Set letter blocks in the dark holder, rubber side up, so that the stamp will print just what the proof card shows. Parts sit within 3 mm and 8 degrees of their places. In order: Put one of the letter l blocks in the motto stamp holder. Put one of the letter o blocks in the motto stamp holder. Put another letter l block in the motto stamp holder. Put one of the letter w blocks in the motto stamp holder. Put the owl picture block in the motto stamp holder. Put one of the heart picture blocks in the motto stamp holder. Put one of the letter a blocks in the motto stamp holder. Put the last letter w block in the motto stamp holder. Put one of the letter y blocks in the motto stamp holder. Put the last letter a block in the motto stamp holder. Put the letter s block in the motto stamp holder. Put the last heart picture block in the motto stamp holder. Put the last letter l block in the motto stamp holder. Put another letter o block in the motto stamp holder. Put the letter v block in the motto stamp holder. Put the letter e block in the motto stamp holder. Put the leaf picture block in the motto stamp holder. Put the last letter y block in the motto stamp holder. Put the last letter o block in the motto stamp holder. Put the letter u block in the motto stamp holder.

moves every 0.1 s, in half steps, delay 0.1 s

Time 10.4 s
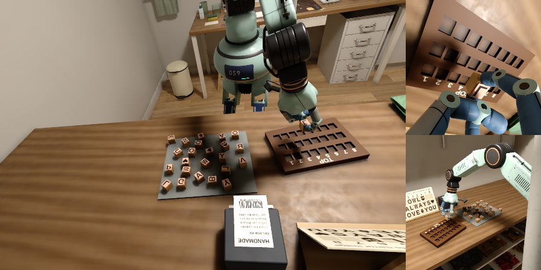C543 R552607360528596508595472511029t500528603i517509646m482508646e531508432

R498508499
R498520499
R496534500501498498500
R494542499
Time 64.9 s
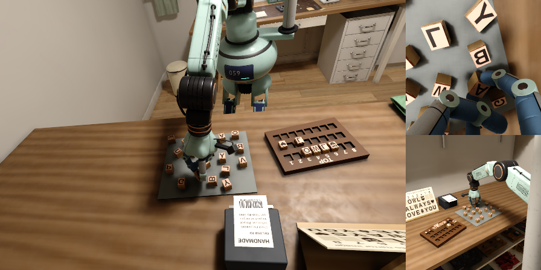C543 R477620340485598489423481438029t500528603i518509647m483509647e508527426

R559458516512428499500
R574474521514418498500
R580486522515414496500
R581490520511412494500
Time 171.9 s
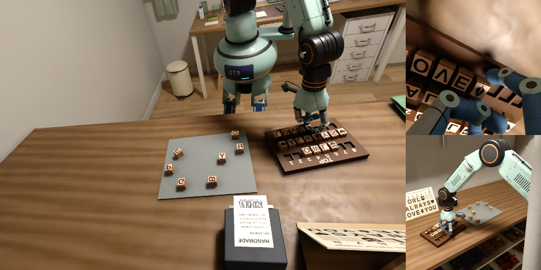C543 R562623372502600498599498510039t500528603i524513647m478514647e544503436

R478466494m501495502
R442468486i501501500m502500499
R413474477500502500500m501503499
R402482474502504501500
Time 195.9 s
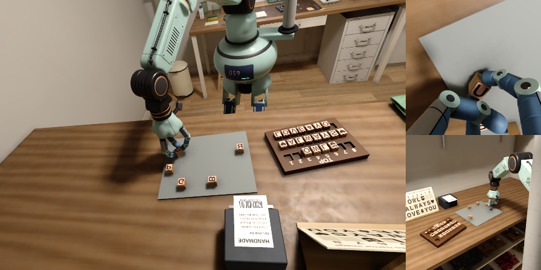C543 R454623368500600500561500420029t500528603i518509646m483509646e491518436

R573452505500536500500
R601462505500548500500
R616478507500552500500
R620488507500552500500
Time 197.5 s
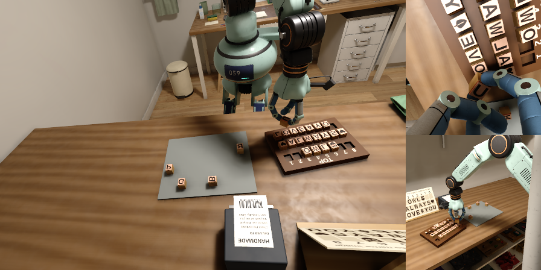C543 R553611373497600498422497437030t500528602i518509646m483509646e542496441

R620506507498554499500
R617510508498554499500
R608516506498548499500
R571522504498534499500
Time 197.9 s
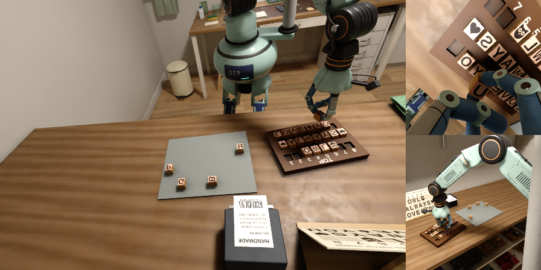C543 R579612374496600498404496473030t500528603i518509646m483509646e555501441

R535524501499520497500
R512514499499510497500
hold
hold
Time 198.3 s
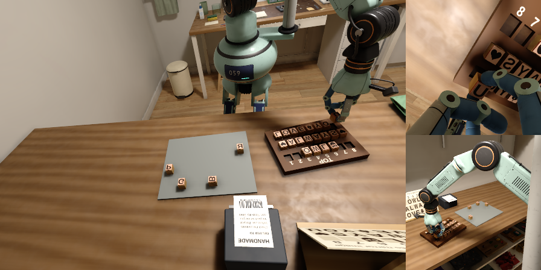C543 R587616375497600498401497486030t500528602i518509646m483509646e558503440

hold
R499512502
R499522502501498498500
R498522499
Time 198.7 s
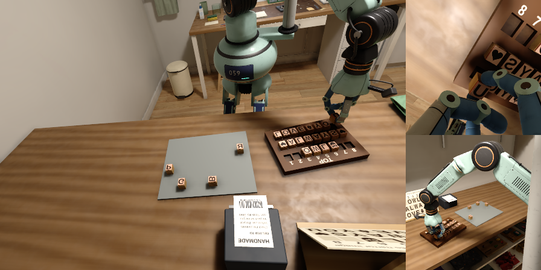C543 R587619375498600498401497486029t500528603i518509646m483509646e558504439

R498518499500500500500
R500516500
R500514500
R500512500
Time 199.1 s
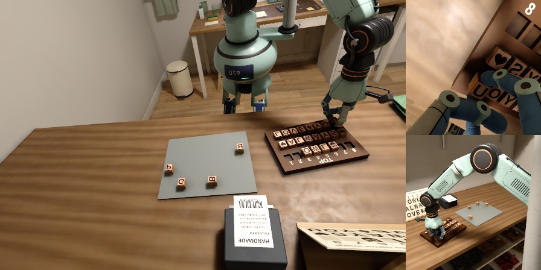C543 R587622375498600498401497486030t500528602i518509646m483509646e558506438

R500510500
R502506501
hold
hold
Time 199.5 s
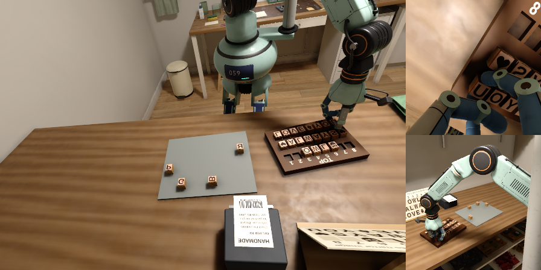C543 R587624375498600498401497486030t500528602i518510646m483509646e558507437

hold
Ri506503500m490506499
Ri508505500m492505498
Ri510506500m492504498
Ri511505500m493503500
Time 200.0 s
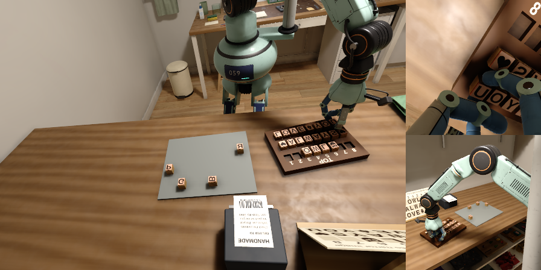C543 R587624375498600498401497486035t500528602i520511645m478513645e558507437

Ri510503502m498501502
Ri508501503m500500502
Ri503497503m502499501
Ri498493502
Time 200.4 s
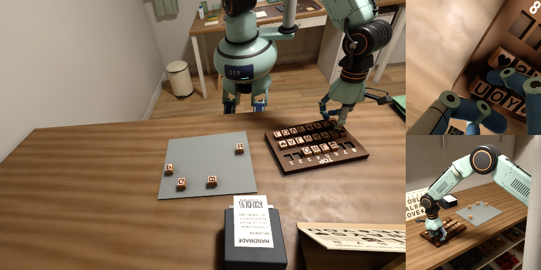C543 R587623375497600498401497486042t500528602i524514645m473515646e558507438

Ri495490502
Ri495491501
Ri496495501
Ri499501499
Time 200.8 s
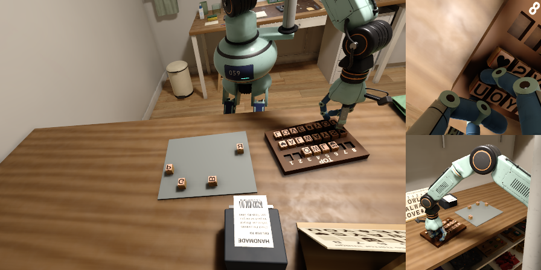C543 R587624375497600498401497486035t500528603i519505647m475514646e558507437

Ri502508498
Ri503513498
Ri504512498
R500492500i504503500
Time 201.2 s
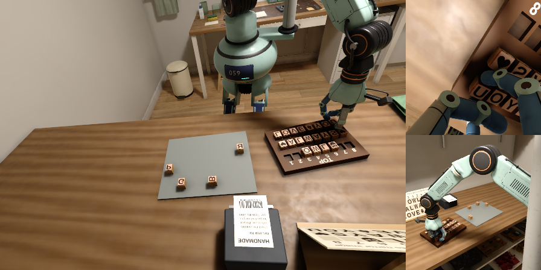C543 R587624375498600498401497486037t500528602i519512645m475514646e558507437

R500476500i505497501
R489452495498500499500i501495502
R473430487492502498500i499497501m501500501
R460414481486504498500
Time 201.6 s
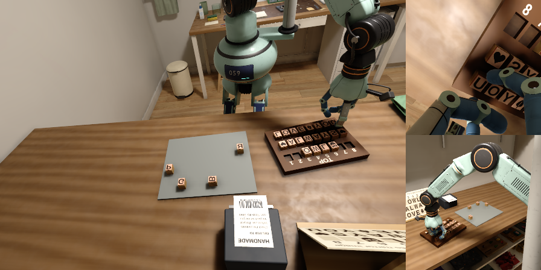C543 R585616374498600497401498486040t500528603i524513646m475514646e555501441

R455408479483504499500
R454406476483504499500i499500500
R453410478486504498500
R451406477486504498500
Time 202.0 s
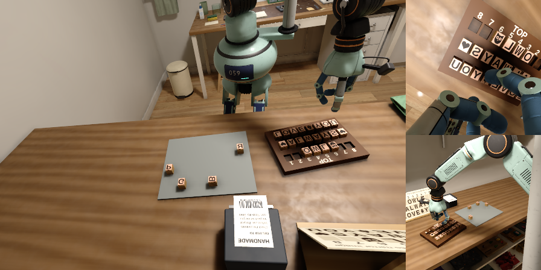C543 R575596369499599484401498490039t500528602i522512646m476514647e547488450

R451406477484506497500
R452406475484506497500
R452406475484504497500
R454408476484504497500
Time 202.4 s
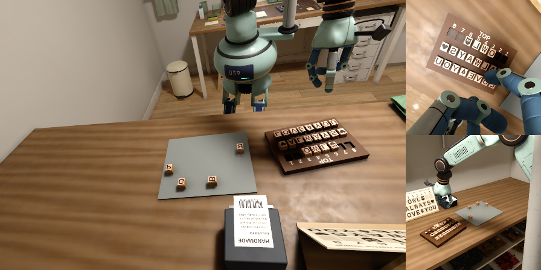C543 R564575364501596472400499494039t500528602i522512646m476514647e540479459

R455414479484504497500
R462430482487504499500
R475452486491502500500
R488474492
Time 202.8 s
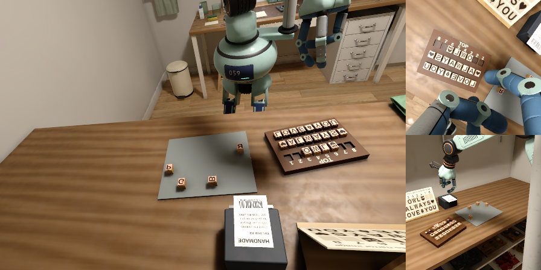C543 R555558359502593462400501496038t500528603i522512646m476514647e535475465

R497490497498500499500
hold
hold
R500500500t500488519i499499500m504498500
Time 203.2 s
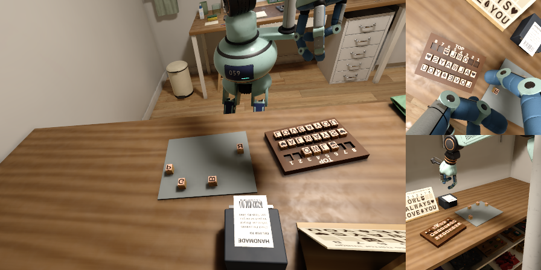C543 R554555359502592461400501496039t500528602i522512646m476514647e535474465

Rt500455540i509505500m494504500
Rt500436538i519511500m483510500
Rt500432524i529517500m474515500
Rt500446509i531518500m469518500
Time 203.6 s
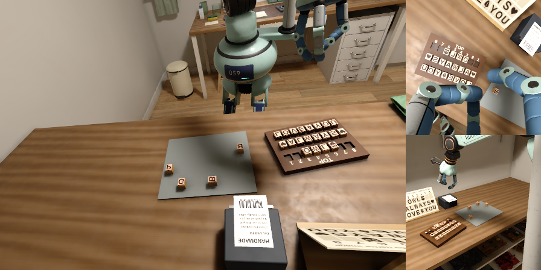C543 R554555359502592461400501496049t500479643i533519647m467519647e535474465

Rt500452502i530518500m469517500
Rt500469500i520512500m479512500
hold
Rt500494499i507504499m494504499
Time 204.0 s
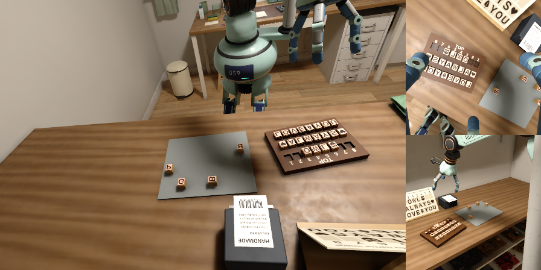C543 R554555359502592461400501496138t500423647i566538647m434538648e535474465

Rt500497500
hold
Rt500498500
Rt500500499
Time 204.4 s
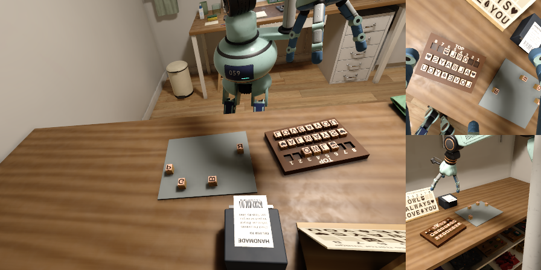C543 R554555359502592461400501496142t500418647i571541646m429541647e535474465

hold
hold
hold
hold
hold
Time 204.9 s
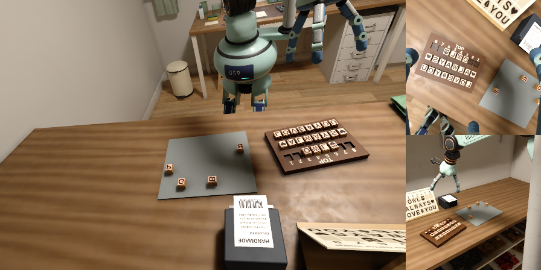C543 R554555359502592461400501496142t500418646i572541646m429541647e535474465

hold
hold
hold
hold
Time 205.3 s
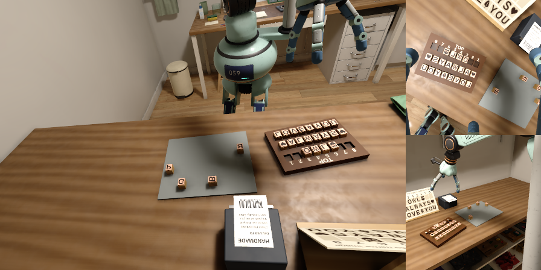C543 R554555359502592461400501496142t500418646i572541646m429541647e535474465

done
